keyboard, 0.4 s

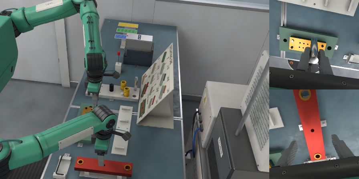R -57 937 717, 0 100 -1, -9 -1 -100, 78. L -114 877 976, 0 100 1, -8 1 -100, 19. Base. Camera 1070, 5 63 77, 100 -7 0

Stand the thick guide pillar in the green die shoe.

L> a47 f18 s60 x19
